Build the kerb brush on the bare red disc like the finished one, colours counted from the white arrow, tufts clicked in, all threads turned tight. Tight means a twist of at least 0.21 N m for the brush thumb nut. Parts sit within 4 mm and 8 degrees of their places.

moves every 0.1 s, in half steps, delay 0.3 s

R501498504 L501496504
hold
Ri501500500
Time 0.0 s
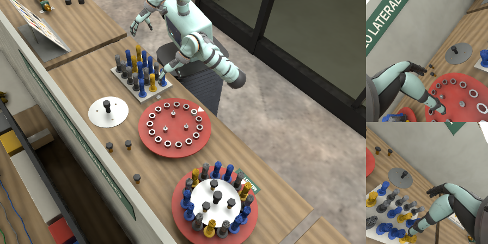C553 R463742575500600500412500453081t513490603i520589604m505590605e440696647 L500743494500600500588500547080t513510603i518411604m503410605e577747502

Rm501500500
Ri502500500m502500500
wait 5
R502492502 L502492502
R503480505e513476506 L503480505e504484503
R505468505500500502500e522456512 L505466505e509466506
R505456507e522448512 L507454507498500502500e513452508
R505448507e522448514 L505448507e509446508
R501448504498500500500e518450511 L501448504e507446507
R498454502e515454509 L500452502e507448505
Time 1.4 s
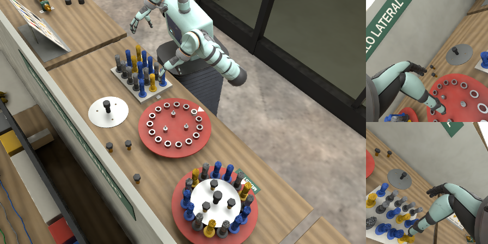C553 R463737575499600500412500453081t513490603i520589604m505590605e443691649 L500738494500600500588500547080t513510603i518411604m503410605e577743503

R498458502e513456506 L498456502e509450506
R500458502e513456504 L500458502e509452506
R500458502e513456504 L502458502e509452506
R502460502e511458504 L501458504e509452506
R501460504e510460502 L499460504e507452505
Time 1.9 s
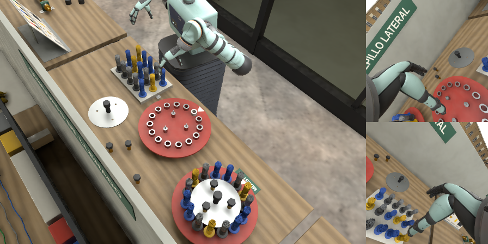C553 R464722575499600500412499453081t513490603i520589604m505590605e449674653 L501724494500600500588501547080t513510603i518411604m503410605e580725505

R499458504e509458504 L500458502e507452505
R498458502e512456502 L500456502e507450505
R498460502e512456502 L500458502500500500500e507452505
R500462502e510458502 L499462504e505454505
R499468504500500498500e506460499 L499466504e506458503
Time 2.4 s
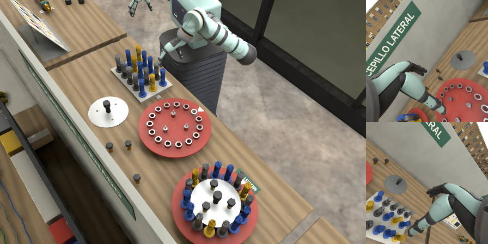C553 R464711575499600500412499453081t513490603i520589604m505590605e452662655 L500713494499600499588501547080t513510603i518411604m503410605e582711507

R499478504e504468499 L500478502500500500500e504470501
R500490502 L500492502e500492498
R500498502
hold
hold
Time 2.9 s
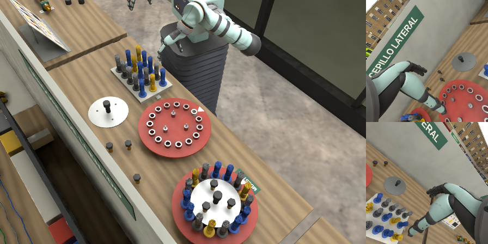C553 R463705575500600500412500453081t513490603i520589604m505590605e453653655 L500707494500600500588500547080t513510603i518411604m503410605e583702507

hold
hold
L501494504 B499504501
B497511502
B495519504
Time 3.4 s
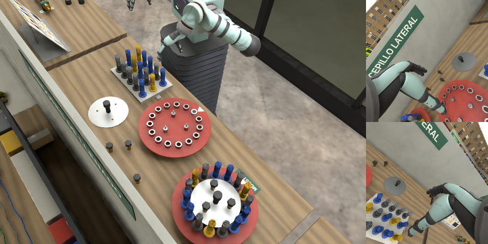C553 R463705575500600500412500453081t513490603i520589604m505590605e453654655 L500707494500600500588500547080t513510603i518411604m503410605e583702507

B494526506
B492533507
B490540508
B489545509
B488550511
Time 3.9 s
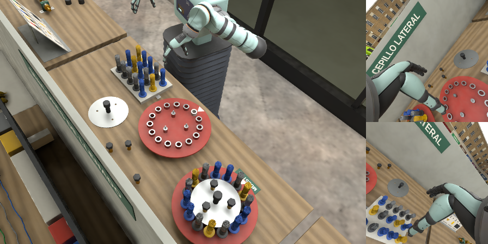C553 R470705568501600500413500451081t513490603i520589604m505590605e458653648 L508706487500600499587500549080t513510603i518411604m503410605e590702502

B486555512
B485559512
B485561512
B484564513
B483565514
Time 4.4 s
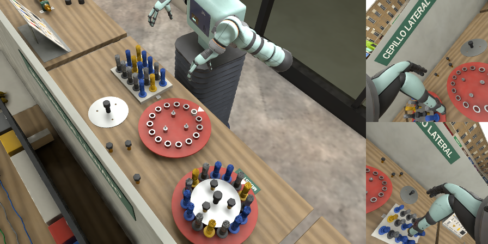C553 R491705544500600500415500448081t513490603i520589604m505590605e476653626 L533707465500600500585500552080t513510603i518411604m503410605e612702485

B483566514
B483566514
B484565514
B484563513
B485559512
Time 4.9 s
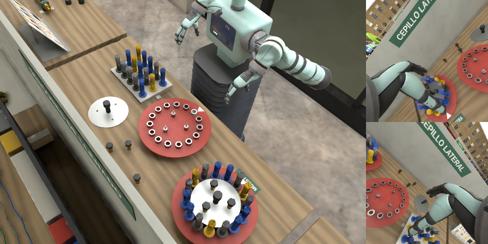C553 R522705515500600500417500444081t513490603i520589604m505590605e501653597 L567707439500600500583500556080t513510603i518411604m503410605e644702463

B486556512
B487552511
B488547510
B490541509
B491535508
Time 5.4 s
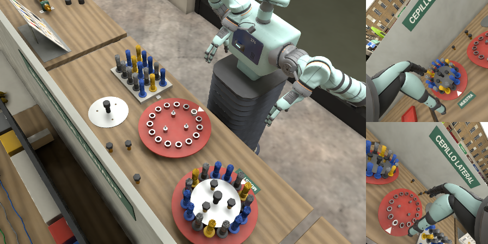C553 R551705490500600500420500440081t513490603i520589604m505590605e526654571 L599707416500600500580500560080t513510603i518411604m503410605e676702443

B493529506
B495522504
B497514503
B498506502
hold
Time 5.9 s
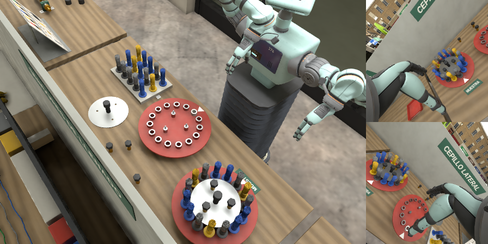C553 R569705476500600500422500437081t513490603i520589604m505590605e543654554 L620707403500600500578500563080t513510603i518411604m503410605e697702432

hold
hold
hold
hold
hold
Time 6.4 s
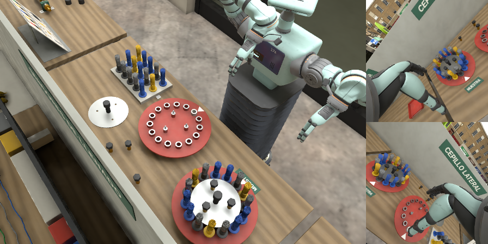C553 R570705475500600500422500437081t513490603i520589604m505590605e546654552 L621706402500600500578500563080t513510603i518411604m503410605e701701430

R503500505501500496500
R505506509500500488500
R508512510500498478500e482512501
R517516507502498468500e478516500
R529518507503500458500e467522500
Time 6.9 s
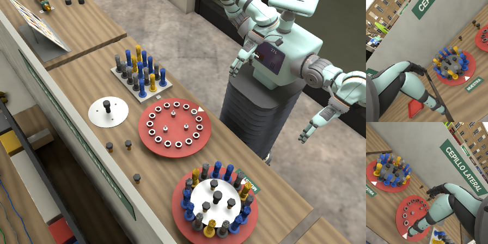C553 R572705474502600501422502437081t513490603i520589604m505590605e546654551 L622707401500600500578500563080t513510603i518411604m503410605e701702430

R539518509503500448500e459530501
R545510510501502437500e450538505
R547500512501506425500e443546510
R545484512501510415500e441554514
R539466509502518407500e438562519
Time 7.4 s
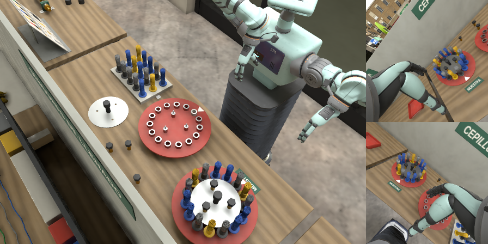C553 R582711476546589502431537437081t513490603i520589604m505590605e535661552 L622707401500600500578500563080t513510603i518411604m503410605e701702430

R528444505504524397500e437570523
R509424497505530389500e438576532
R477410490510538384500e440582538
R440404483515546379500e445584549
R396410480520554376500e449592556
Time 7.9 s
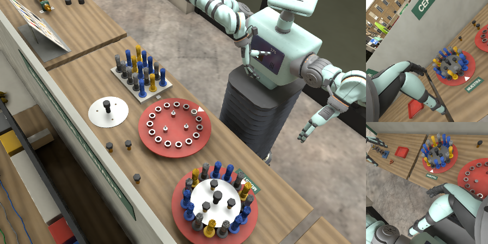C553 R592697476597519488477582448081t513490603i520589604m505590605e519678559 L622707401500600500578500563080t513510603i518411604m503410605e701702430

R354428478525558372500e456596563
R318460482531562371500e468592567
R292502492539564373500e477584573
R281548508543564374500
R284596529548566377500
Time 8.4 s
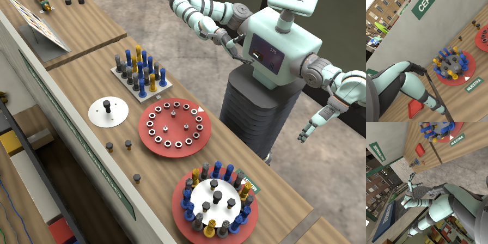C553 R565675469554437445546578457081t513490603i520589604m505590605e508696570 L622707401500600500578500563080t513510603i518411604m503410605e701702430

R304638553552564379500e506568582
R334666578553562383500e514562584
R362674603554560388500e520548581
R382656627549560393500e526536580
R399624647540560399500e531526577
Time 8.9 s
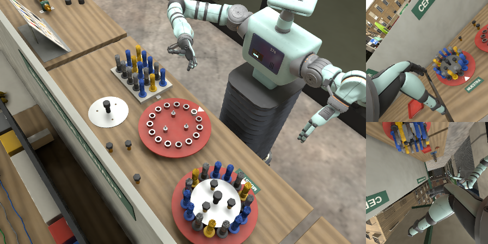C553 R505700474444474421576521439081t513490603i520589604m505590605e506716592 L622707402500600500578500563080t513510603i518411604m503410605e701702430

R417588658533560408500e535512575
R444564657527554417500e536502569
R472542647521546425500e537492564
R495524631518538430500e534486551
R510508614517530438500e532482546
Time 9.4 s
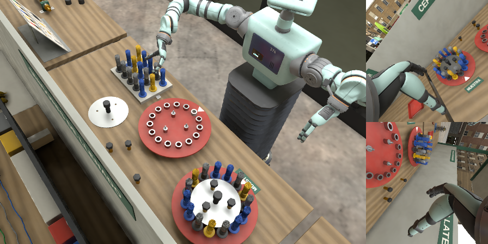C553 R477738513431564466538493408081t513490603i520589604m505590605e514725615 L622707402500600500578500563080t513510603i518411604m503410605e701702430

R523498598513524448500e528476537
R528490580512518455500e525478531
R529480564509512461500e522474522
R529478552508508467500e517478517
R527482541507506475500e514482513
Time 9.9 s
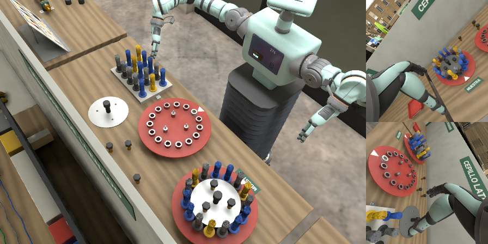C553 R480744547477597495504495400081t513490603i520589604m505590605e525720631 L622707402500600500578500563080t513510603i518411604m503410605e701703430

R521480530505504481500e509484508
R515484519502502486500e507486505
R508490510e504492503
R505496505500500498500
hold
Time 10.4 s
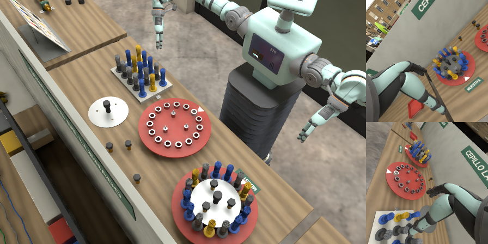C553 R487739557499600499498499400081t513490603i520589604m505590605e528715635 L622706402500600500578501563080t513510603i518411604m503410605e701702430

hold
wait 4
R504494503
hold
hold
hold
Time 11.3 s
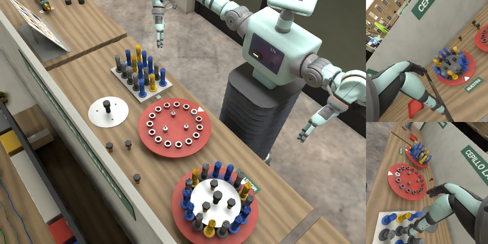C553 R487739557500600500498500400081t513490603i520589604m505590605e529715635 L622707402500600500578500563080t513510603i518411604m503410605e701702430

R504522499t500505501i500492501m500494500
R507550497t500511501i500486501m500489500
R509574497t500512501i500487501m500488500
R509590497t500512500i500489500m500488500
R507598497502500500500t500511500i500489500m500488500
R507600497t500512500i500490500m500488500
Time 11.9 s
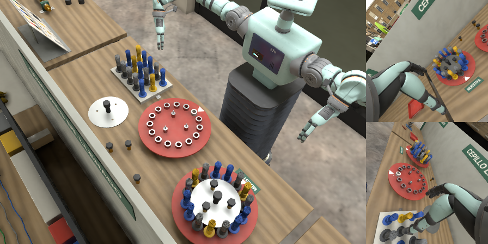C553 R488744557500600500498500400075t513495604i520581606m505584605e529719635 L622707402500600500578500563080t513510603i518411604m503410605e701702430

R506598499t500506500i500499500m500498500
R504590501500500500500t501521497i499491499m500491498
R502566500t500502500i500497500m500496500
R502540500t500505499i500495499m500496499
R502518500t499495501i501501500m500500501
